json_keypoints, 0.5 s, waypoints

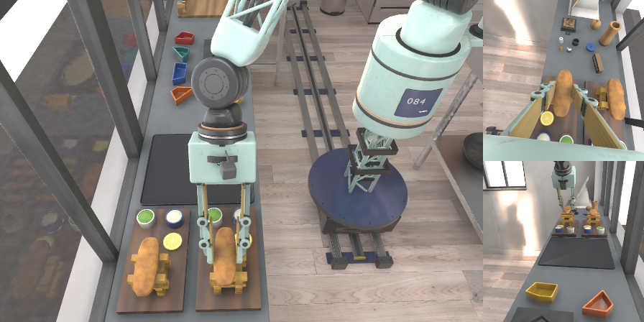R 696 -652 141, 51 -1 -86, -1 -100 1, 45. Camera 1009 -631 793, -64 3 -76, 3 100 1
{"arm": {"points": [634.9, -650.4, 244.5, 696.2, -619.1, 140.9, 695.4, -684.6, 141.3]}}

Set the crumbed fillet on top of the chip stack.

{"arm": {"points": [638.4, -649.0, 240.8, 700.6, -617.1, 138.1, 700.5, -681.4, 138.2]}}
